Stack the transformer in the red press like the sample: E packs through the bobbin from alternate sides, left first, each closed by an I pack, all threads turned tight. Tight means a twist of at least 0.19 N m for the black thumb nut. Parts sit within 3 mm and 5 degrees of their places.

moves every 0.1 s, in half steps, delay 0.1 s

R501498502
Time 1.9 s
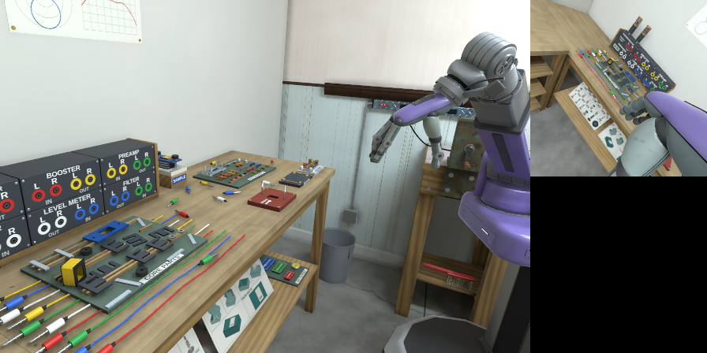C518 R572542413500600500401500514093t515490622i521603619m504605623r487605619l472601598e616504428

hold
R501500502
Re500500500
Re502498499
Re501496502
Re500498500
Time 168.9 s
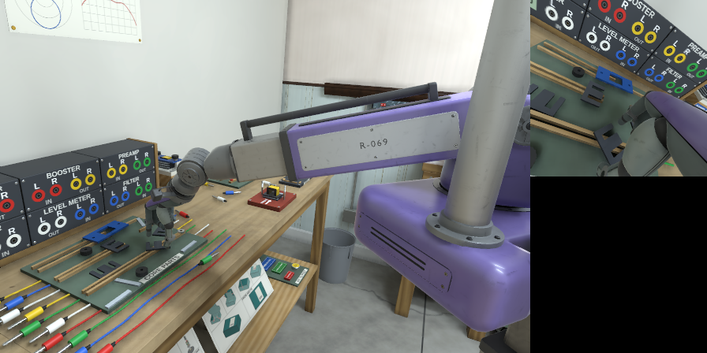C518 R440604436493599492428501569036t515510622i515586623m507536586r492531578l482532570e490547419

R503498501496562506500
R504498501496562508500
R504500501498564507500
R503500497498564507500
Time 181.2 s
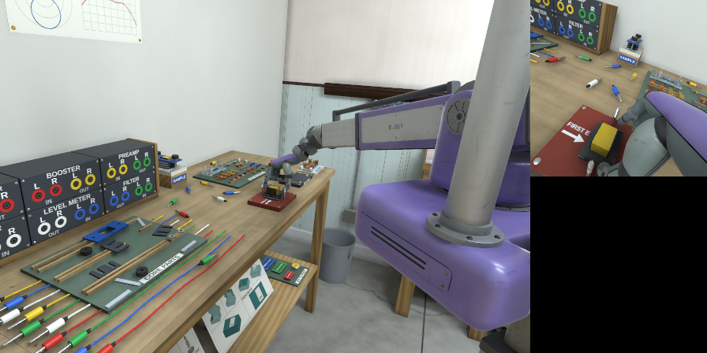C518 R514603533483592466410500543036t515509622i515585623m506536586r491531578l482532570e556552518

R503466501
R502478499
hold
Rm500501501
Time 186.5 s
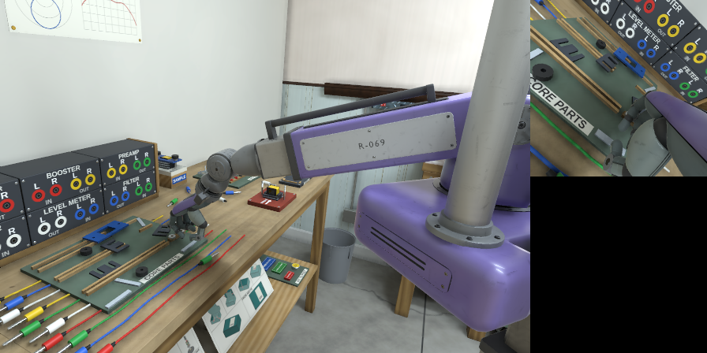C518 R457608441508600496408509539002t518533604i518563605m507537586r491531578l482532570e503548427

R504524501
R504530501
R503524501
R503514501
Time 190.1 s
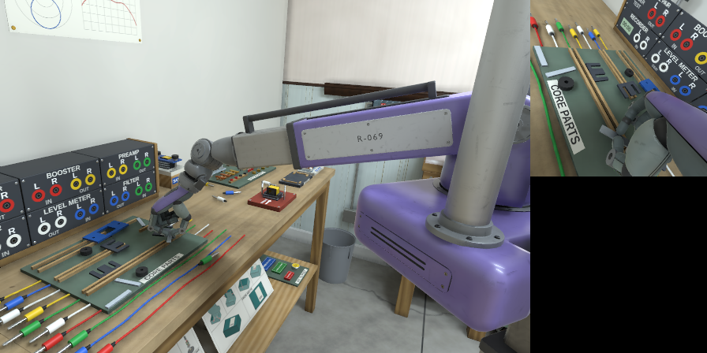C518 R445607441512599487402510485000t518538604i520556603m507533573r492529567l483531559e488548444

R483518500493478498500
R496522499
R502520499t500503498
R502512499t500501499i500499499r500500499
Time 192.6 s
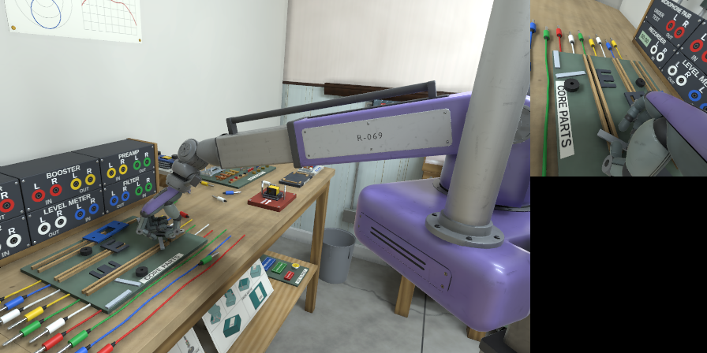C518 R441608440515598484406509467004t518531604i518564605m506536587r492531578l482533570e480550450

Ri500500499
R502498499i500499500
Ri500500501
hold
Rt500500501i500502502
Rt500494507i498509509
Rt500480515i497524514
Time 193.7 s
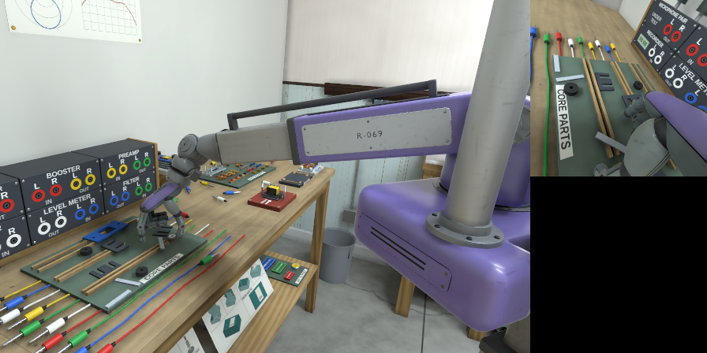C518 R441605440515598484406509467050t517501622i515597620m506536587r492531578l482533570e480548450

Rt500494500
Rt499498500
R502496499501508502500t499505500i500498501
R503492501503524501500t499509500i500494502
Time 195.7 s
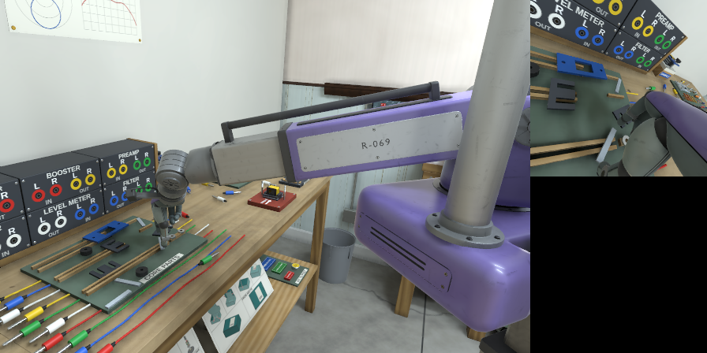C518 R441604440499600499461500592035t515510622i516585623m506536587r491531579l482532570e480547412

hold
hold
R503510501500496500500
R501522502500494500500
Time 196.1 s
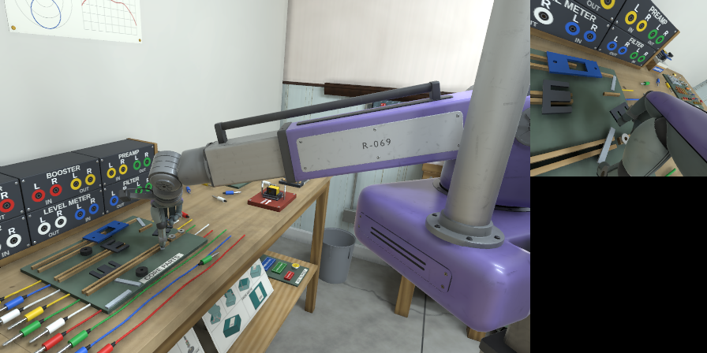C518 R441604440500600500466500594036t515510622i516585623m506536587r491531579l482532570e478548411

R501526502500492500500
R501522502500494500500
R503514501500496500500
hold
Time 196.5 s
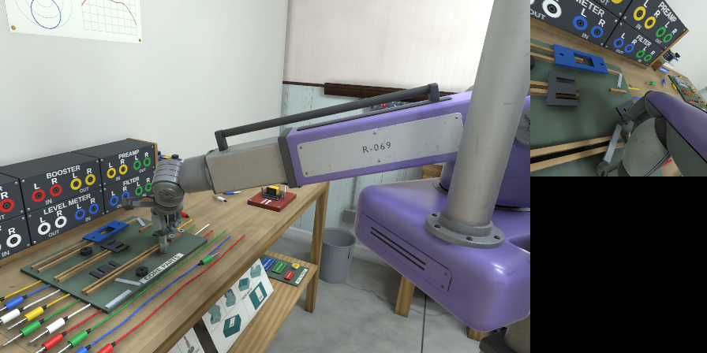C518 R441609441500600500462500593036t515510622i516585623m506536587r491531579l482532570e479551412

Rt500501500i500498500
Rt499504500i499495500
Ri499495500
Ri500494500
Ri500494500
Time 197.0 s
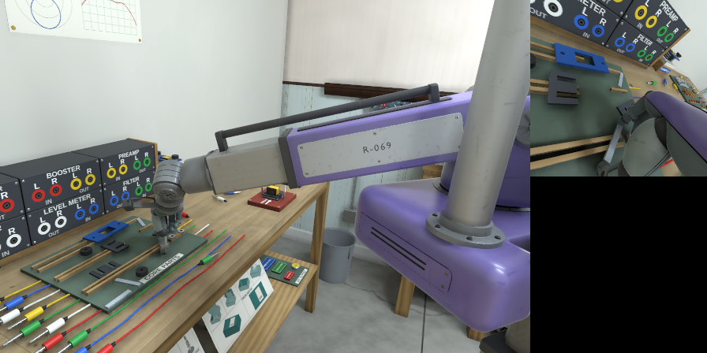C518 R441609441500600500462500592033t515510622i515581623m506536587r491531579l482532570e479552412

Rt500503500i500496500m500500499r500500499
Rt500508499i501492500m500499496r500499496l501499497
Rt500509499i501491500m500498496l502499496
R501498502t500511499i501489500m500498496r500499496
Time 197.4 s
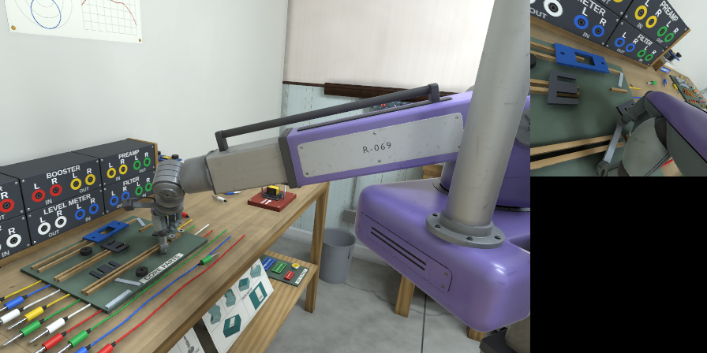C518 R441609441500600500462500592031t516511622i515579623m506536585r491531578l482532570e479552412

R501486502m500498496r500499496l502500496
R501470502m500498496r500499496l501499496
R503460501m500499496r500499496l501499496
R502462499m501499496r500499496l501499496
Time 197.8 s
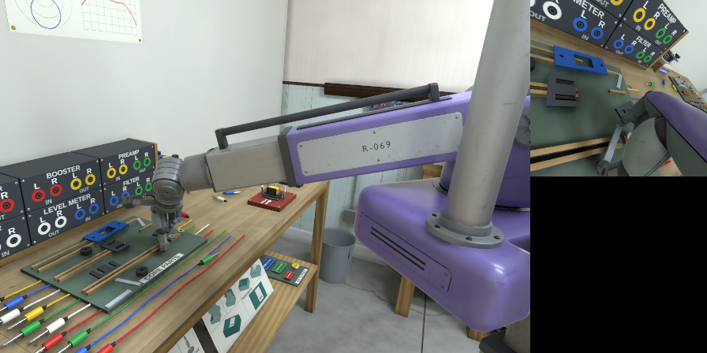C518 R441607441500600500462500592029t515511622i515579623m506533580r492530573l483531564e479550412

R502476499m501499496r500499496l501500497
Rm500499496r500499496l500500497
Rm500499496r500499496
hold
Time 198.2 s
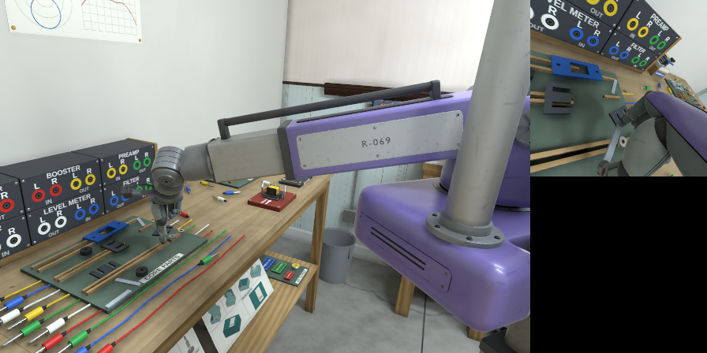C518 R441602441500600500462500592029t515512622i515579623m507532575r492528569l484530559e479546412

Rm500500497r500500497l500501499
R503486503
R507464508500498500500
R522450524500494500500m500501498r500501497l501500500
R541446549500488500500
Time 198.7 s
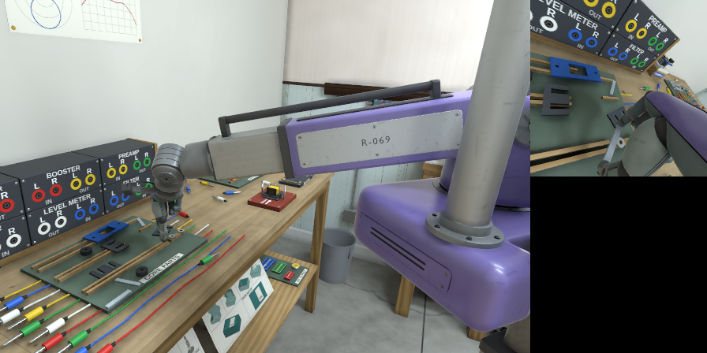C518 R441600441500600500461500592028t515512622i515579623m507532571r492528566l483531557e480543412

R558460572500482500500
R568476586501480502500
R573492590501478502500
R573496590500478500500
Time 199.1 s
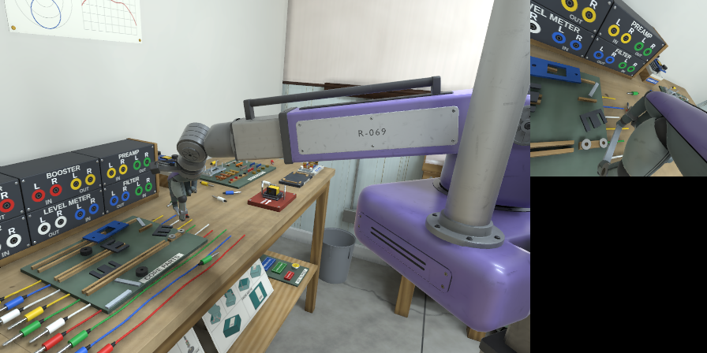C518 R451592453500600500452500588029t515512622i515579623m507532570r492529564l483531556e492537423

R573498590500478500500
R573498590500478500500
R573498590501478502500
R574498592501478502500
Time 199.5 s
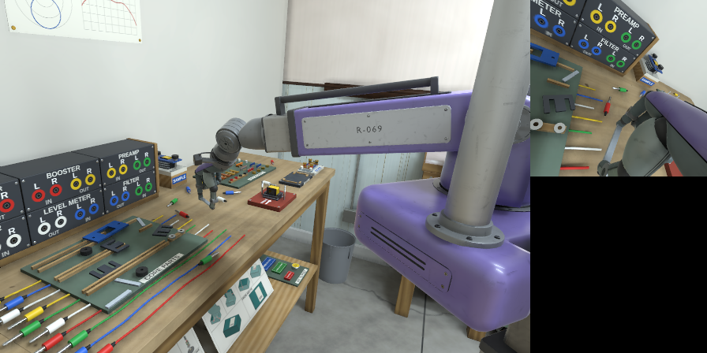C518 R466592471500600499439500579029t515512622i515579623m507532570r492529564l483531556e508536440

R574498592502478499500t501510498
R574498592502478499500
R573498590502476499500
R573498590500478500500
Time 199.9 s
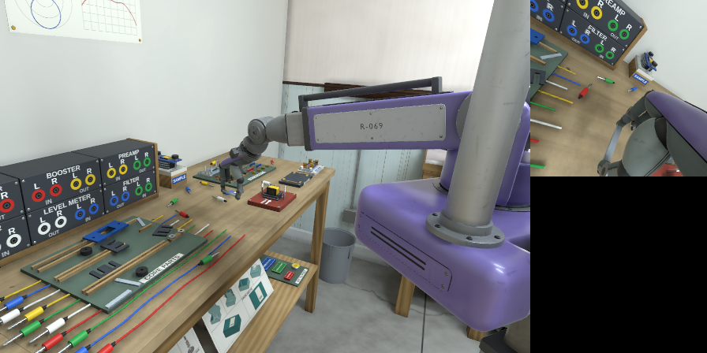C518 R480592489499600499428500569028t516512622i515579623m507532570r492529564l483531556e522536456

R573498590500478500500
R573498590502478499500
R573502588502478499500
R570510587500478500500
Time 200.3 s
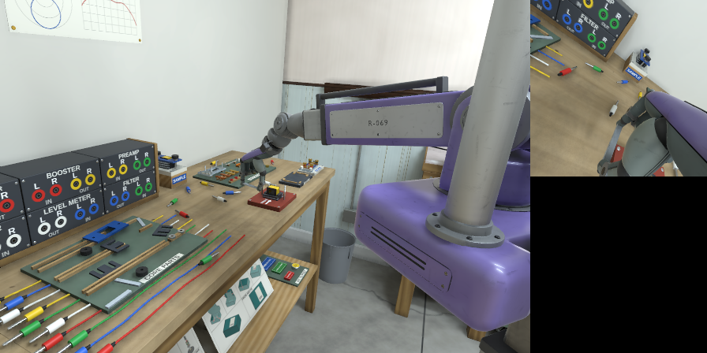C518 R495591506499600499418500557028t516512622i515580623m507532570r492529564l483531556e535536474

R562526575500480500500
R547542558501486497500
R532548535501492497500
R517548517
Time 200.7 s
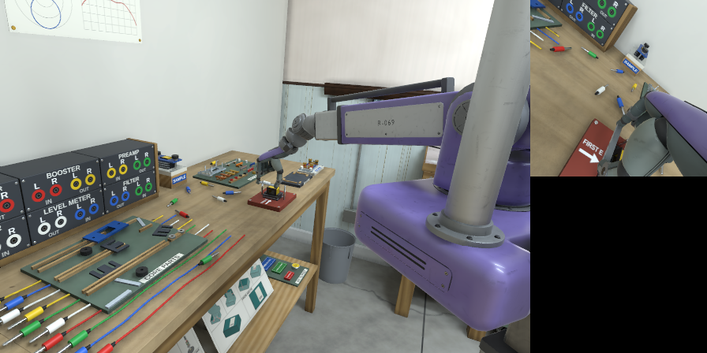C518 R507596521499600499411500546028t516512622i515580623m507532570r492529564l483531556e546541490

R508536505500498500500
R503518501
hold
hold
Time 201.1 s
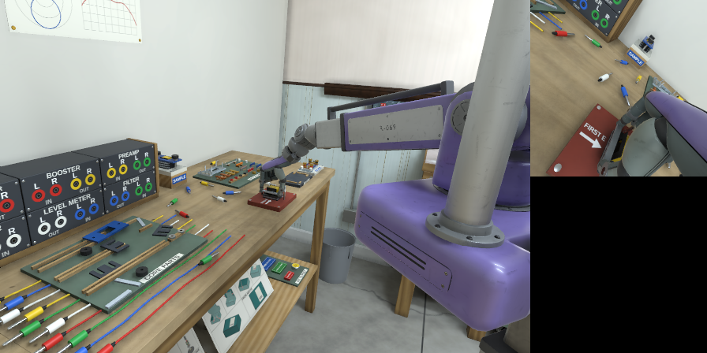C518 R509604524500600499410500544028t516512622i515580623m507532570r492529564l483531556e547547493

hold
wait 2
R501498497
hold
R501498497
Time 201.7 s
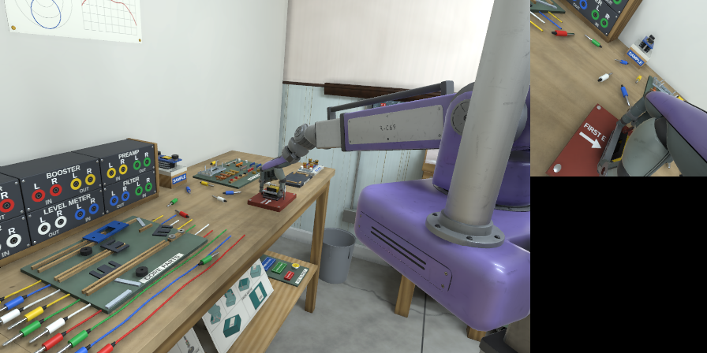C518 R509604523500600499410500544028t516512622i515580623m507532570r492529564l483531556e547547493

hold
hold
R503500501499498503500
R503504503495498504500
R506506506493498505500
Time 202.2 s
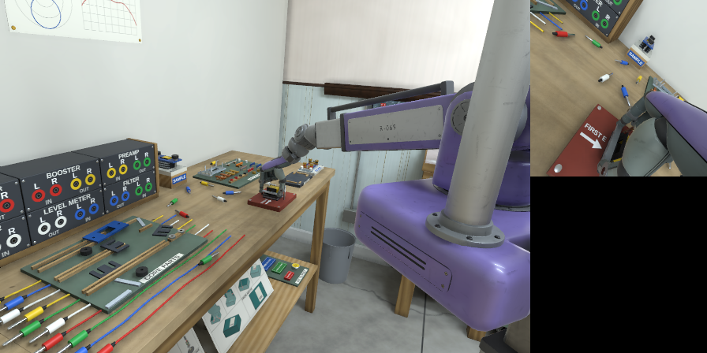C518 R509604523499600498410500543028t516512622i515580623m507532570r492529564l483531556e547547493

R506508506492500503500
R506510504494500502500
R503510503496500501500t500506500i500493500
Rt500501500i500498500r500500499
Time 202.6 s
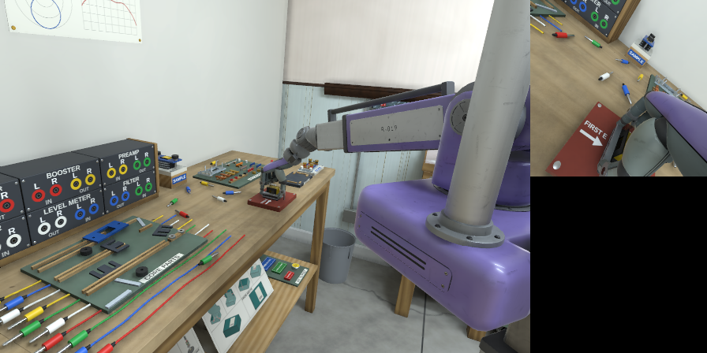C518 R510606524497600494410500543028t516512622i515580623m507532570r492529564l483531556e548549497

Rt500499500i500501500r500499500l500500499
Rr499500500l499500500
Rt500499500i500501500r500501500l500500501
Rr500501500l500500501
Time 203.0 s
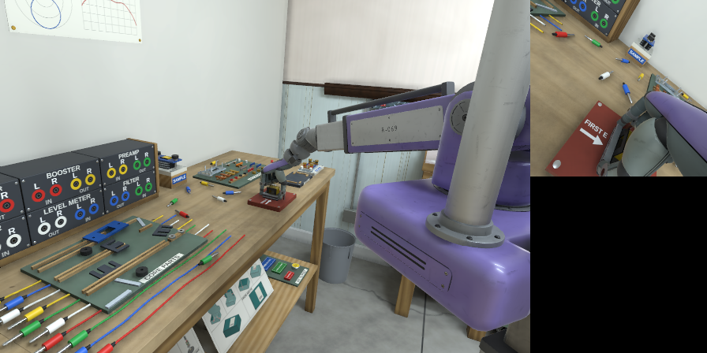C518 R510607525497600494410500543031t516511622i515582623m507532570r492528565l483531556e549550497

Rt500498500i500502500l501500500
hold
Rt500498500m500500504r500500502l500500502
Ri500502500m500501510r499501505l500501505
Ri500502500m500501511r499501506l500501510
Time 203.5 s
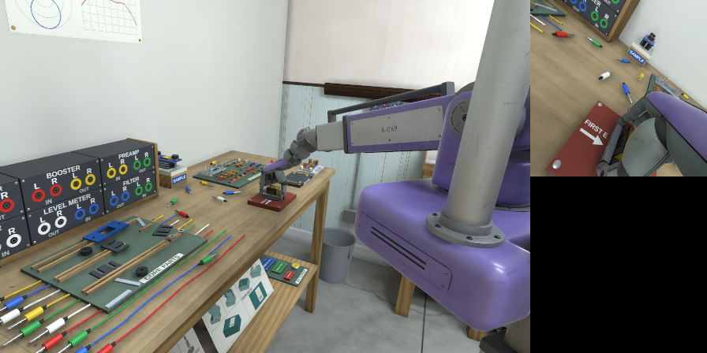C518 R510607525497600494410500543034t516509622i515583623m507533570r492529565l483531557e548550497

Rt499500500i500502500m499502510r499501506l500500506
Rm499503507r500502504l500499506
Ri500501500m500503505r500501503l500500505
Ri500501500m500501503r500501503
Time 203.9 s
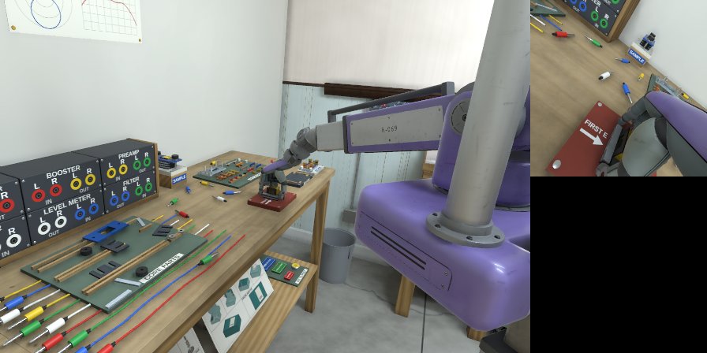C518 R510607525497600494410500543037t515508622i515586623m506534583r491531574l482531565e548550497

Rm500501502
Rr500500502l500501502
Rl500501502
R501488497
R500474494
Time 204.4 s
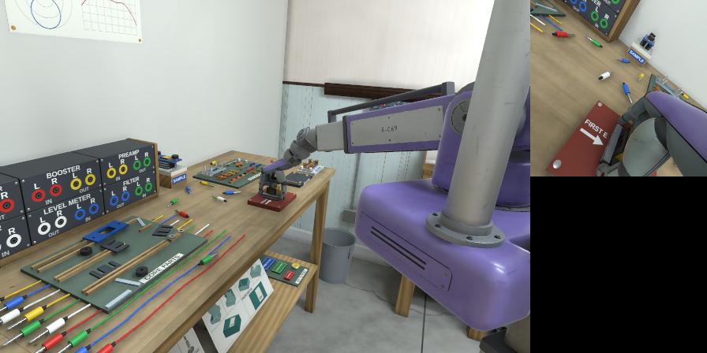C518 R510607524497600494410500543038t515508622i515587623m506536586r491532578l482532569e549550497

R499456492l500501501
R497442492i500499500
R481438477502500499500t500501499i500497500
R455446453504500499500t500506499i500492500m500499498r500499498l501500499
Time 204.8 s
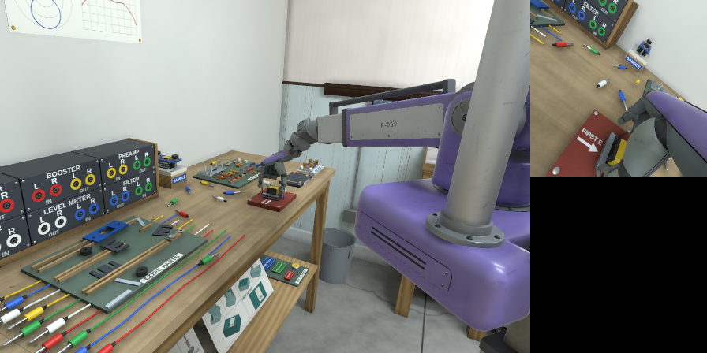C518 R509598523497600494410500543038t515508622i515586623m506536587r491532578l482532570e548544496

R432462429506500498500t500501500i500501500m500499500r500500499l500500501
R422478420508500497500i500503500m500500501l500500501
R419492417508500497500
R418498415508500497500m500501500
